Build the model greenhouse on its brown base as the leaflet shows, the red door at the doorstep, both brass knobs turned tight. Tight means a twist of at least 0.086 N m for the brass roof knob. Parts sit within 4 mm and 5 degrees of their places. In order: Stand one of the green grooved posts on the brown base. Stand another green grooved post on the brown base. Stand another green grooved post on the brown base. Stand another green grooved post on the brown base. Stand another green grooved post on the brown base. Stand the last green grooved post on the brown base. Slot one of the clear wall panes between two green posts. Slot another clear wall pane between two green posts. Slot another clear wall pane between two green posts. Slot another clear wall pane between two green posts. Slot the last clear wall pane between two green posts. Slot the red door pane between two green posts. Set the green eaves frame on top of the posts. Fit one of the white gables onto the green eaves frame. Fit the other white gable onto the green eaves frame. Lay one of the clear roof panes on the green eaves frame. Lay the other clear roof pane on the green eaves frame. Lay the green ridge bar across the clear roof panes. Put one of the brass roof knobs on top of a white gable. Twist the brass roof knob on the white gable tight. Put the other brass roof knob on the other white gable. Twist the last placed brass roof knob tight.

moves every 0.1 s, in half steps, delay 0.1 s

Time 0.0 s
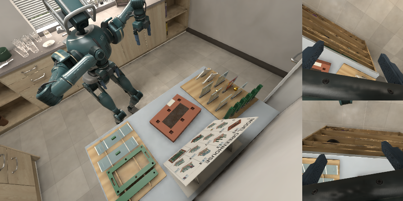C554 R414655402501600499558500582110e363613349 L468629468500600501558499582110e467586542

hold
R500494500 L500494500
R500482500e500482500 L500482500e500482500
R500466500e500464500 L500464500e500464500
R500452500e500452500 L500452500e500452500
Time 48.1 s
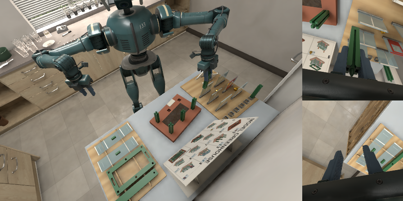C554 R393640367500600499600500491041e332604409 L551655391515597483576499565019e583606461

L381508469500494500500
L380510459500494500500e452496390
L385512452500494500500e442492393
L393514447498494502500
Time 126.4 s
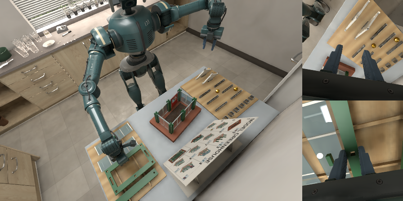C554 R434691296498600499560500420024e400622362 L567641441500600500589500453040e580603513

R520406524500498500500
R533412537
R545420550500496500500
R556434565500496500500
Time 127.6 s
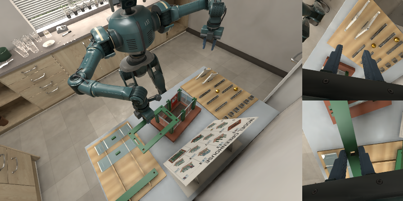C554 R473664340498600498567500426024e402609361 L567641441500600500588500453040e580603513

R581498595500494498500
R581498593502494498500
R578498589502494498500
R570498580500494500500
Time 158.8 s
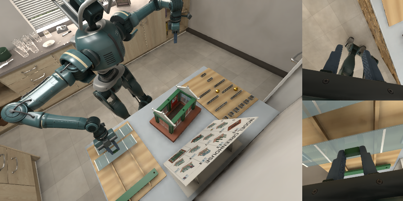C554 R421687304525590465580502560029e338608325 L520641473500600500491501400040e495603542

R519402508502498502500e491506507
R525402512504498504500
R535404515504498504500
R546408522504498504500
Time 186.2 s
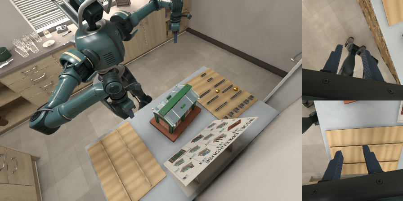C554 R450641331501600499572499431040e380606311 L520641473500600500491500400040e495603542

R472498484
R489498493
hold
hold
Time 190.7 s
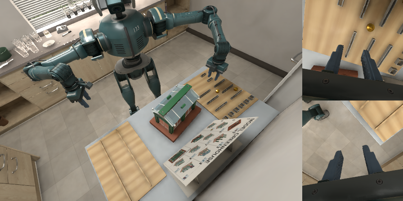C554 R394640353499600499509499400040e330606387 L575676411500600501572501430037e573611485

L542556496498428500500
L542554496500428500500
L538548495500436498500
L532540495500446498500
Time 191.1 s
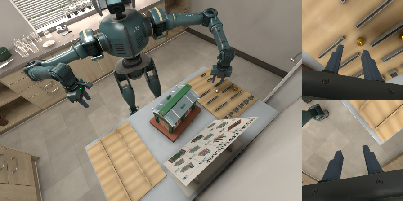C554 R394640353499600499509499400040e330606387 L585689410500600500598500482037e573614481

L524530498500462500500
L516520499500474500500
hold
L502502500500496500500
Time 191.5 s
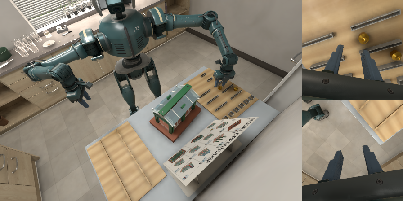C554 R394640353499600499509499400040e330606387 L589695409500600500600500507037e573616478

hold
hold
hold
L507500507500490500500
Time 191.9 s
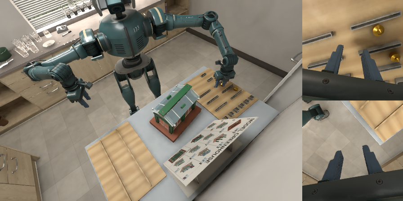C554 R394640353499600499509499400040e330606387 L589695409500600500600500508037e573616478

L515500515500478500500
L526500526500462500500
L531500533500452500500
L533500535500450500500
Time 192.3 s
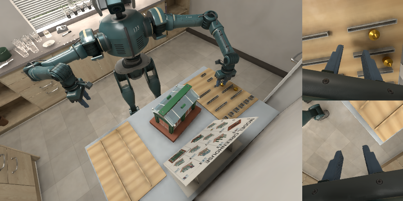C554 R394640353499600499509499400040e330606387 L592695412500600500597500523037e573616480

L529500532500456500500
L522500524500466500500
L514500517500478498500
L507500509500488498500
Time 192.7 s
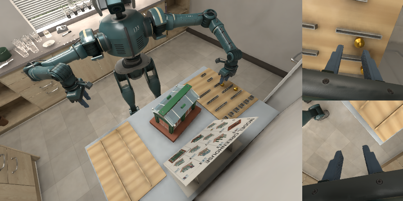C554 R394640353499600499509499400040e330606387 L598695419500600500584500554037e573615485

L502500504500496500500
hold
hold
L506512503
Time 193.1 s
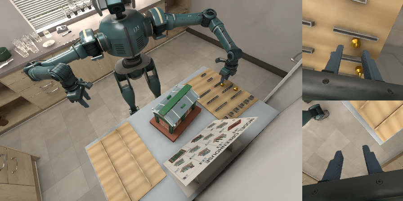C554 R394640353499600499509499400040e330606387 L599695420500600500582500557037e573615486

L511526509
L507540509
L502548504e501506484
L500544500
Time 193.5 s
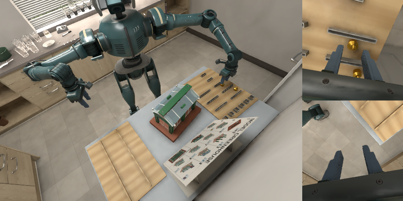C554 R394640353499600499509499400040e330606387 L600700421500600500582500557037e573616485

L500532498500500500463
L500520500
L500510500
hold
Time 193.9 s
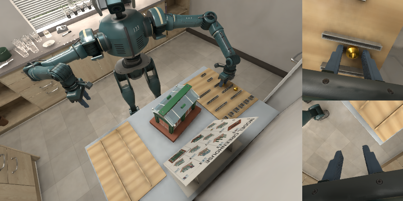C554 R394640353499600499509499400040e330606387 L600707421500600501582500557037e573618482

hold
hold
hold
hold
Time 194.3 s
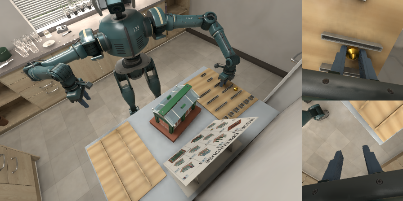C554 R394640353499600499509499400040e330606387 L600708421500600500582500557024e573618482

hold
L500480500
L500458500
L496432496
L491414495500498500500
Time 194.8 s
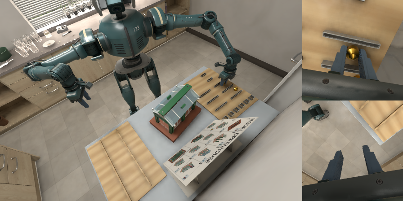C554 R394640353499600499509499400040e330606387 L600702421500600500582500557024e573616485

L485404489500494500500
L476402482500490500500
L463406473500486500500
L453408466500480500500
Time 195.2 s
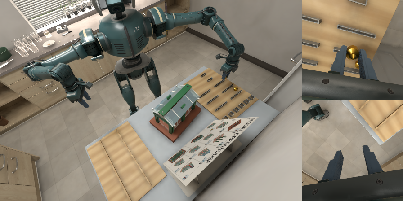C554 R394640353499600499509499400040e330606387 L597682418500600500579500561024e572612488

L440418457502476502500
Re500500502 L427428448502472502500e503482466
L416442439500468500500e502478454
L407452432500464500500
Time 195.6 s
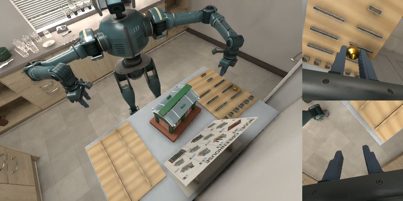C554 R394640353499600499509499400040e330606387 L583666409500600501566499575024e573608482

L401462431500462500500
L399468429500460502500
L399470425498458502500
L399472427500460500500
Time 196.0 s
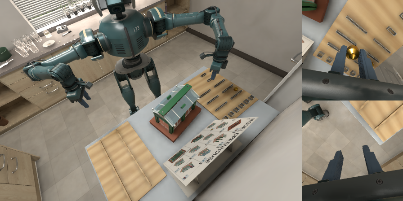C554 R394640353499600499509499400040e330606387 L563658394500600501543499590024e572606466

L397472427500460500500e476478410
L397470427500458500500
L401470427498458500500
L399470427498460500500
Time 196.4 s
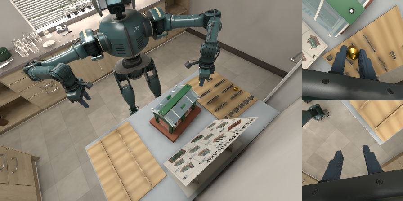C554 R394640353499600499509499400040e330606387 L542652379501600501515499599024e565602447

L397472427500460500500
L397472427500460500500e436476411
L399472427498460500500e428474416
L401472429498460500500e423478423
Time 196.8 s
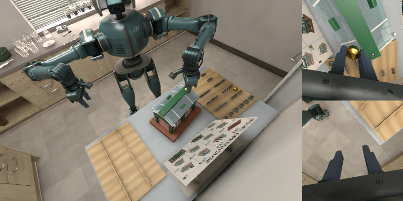C554 R394640353499600499509499400040e330606387 L520646364501600501487499599024e552597428

L401476431498460500500e415484425
L406482434498462500500e412488434
L414492440498466500500e412494442
L429502448500472500500e420500455
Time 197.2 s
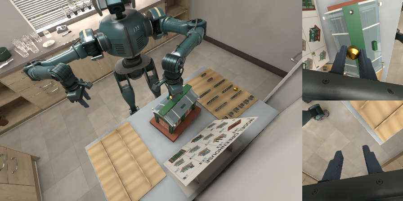C554 R394640353499600499509499400040e330606387 L502642351501600500462500593024e538595416

L453516464500482500500e445506473
L474522480498490500500
L491516491498496500500
hold
